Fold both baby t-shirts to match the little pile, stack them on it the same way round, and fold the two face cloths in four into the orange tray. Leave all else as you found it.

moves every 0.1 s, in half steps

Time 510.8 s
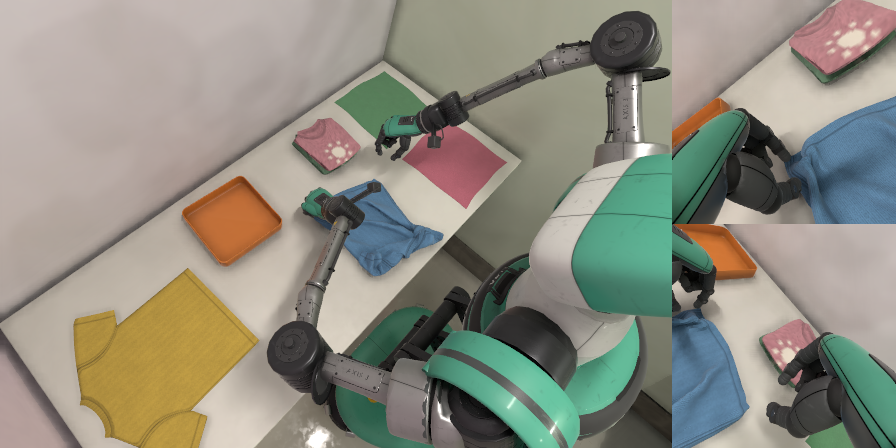C562 R554712418492599491407496537012t515528625i515566625m506543575r490540566l478539559e636604398 L510735382508599507563500423010t515471624i516435626m507457574r490460566l478461559e498674278

R557470547493528513500e582506496
R560470541489530514500e589512491
R561474534486532517500e596522487
R558482523482532522500e597534483
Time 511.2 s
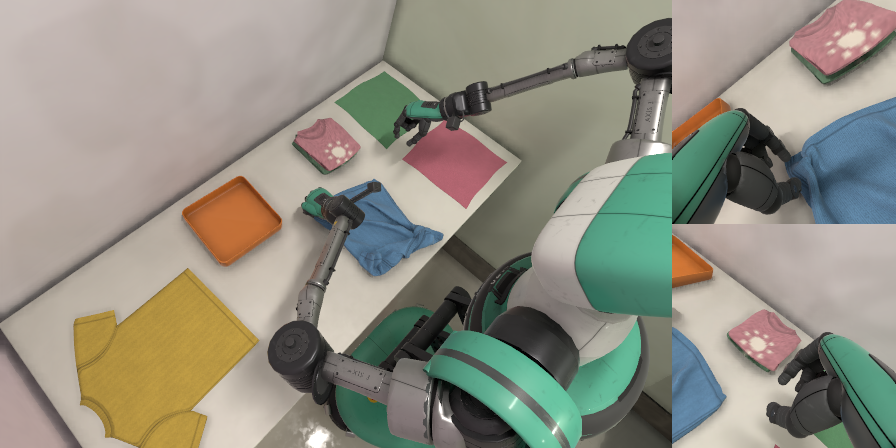C562 R565706426480597487418491556012t515528625i515566625m506543575r490540566l478539559e654607397 L510735382508599507563500422010t515471624i516435626m507457574r490460566l478461559e498673278

R555486517482530522500e599546478
R554494516485526516500e593554476
R555508517493520507500e580558474
R554520522500512497500e563562478
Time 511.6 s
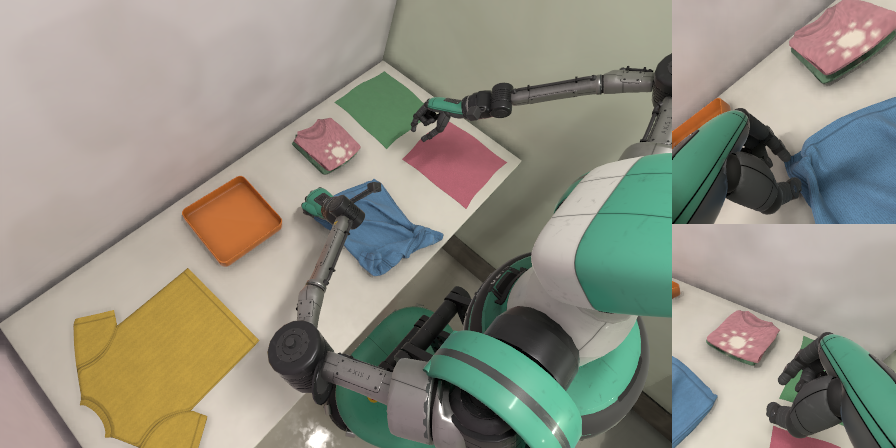C562 R575705430466592482431488571012t515528625i515566625m506543575r490540566l478539559e673618393 L510734382508599507563500423010t515471624i516435626m507457574r490460566l478461559e498673278

R550530520504506490500e548566482
R536536512505502486500e541568484
R518540498504496484500e525576491
R500542486503490486500e514578497 Le500498500
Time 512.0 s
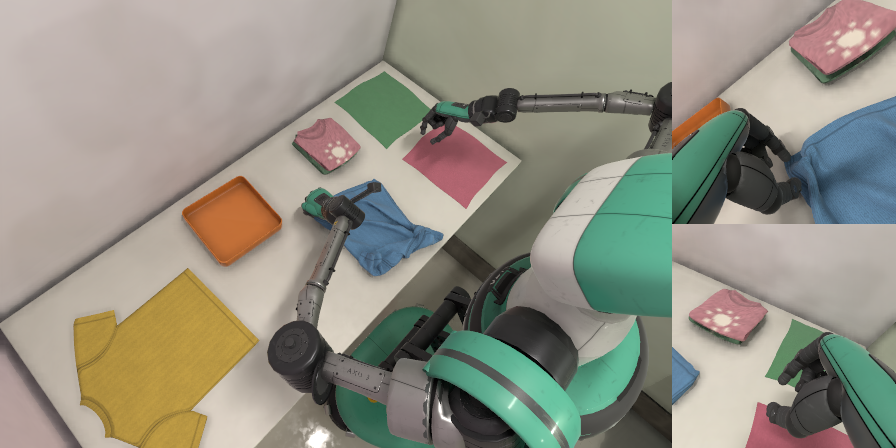C562 R583712432473595485431492572012t515528625i515566625m506543575r490540566l478539559e682632390 L510735382508599507563500423010t515471624i516435626m507457574r490460566l478461559e498674278

R483540478501486487500
R467540471501482487500
R456534465503478486500e476568513
R446526461504474487500e465556519
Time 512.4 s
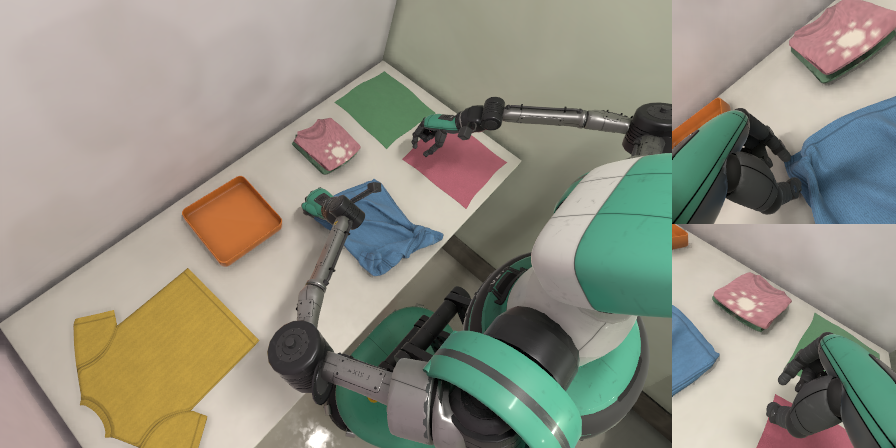C562 R577721426484597484422498562012t515528625i515566625m506543575r490540566l478539559e680647391 L510735382508599507563500423010t515471624i516435626m507457574r490460566l478461559e498673278

R438514460507472487500e457548522
R440510459507470487500e455542521
R440504461508470489500e454530522
R440498467508472491500e451526522
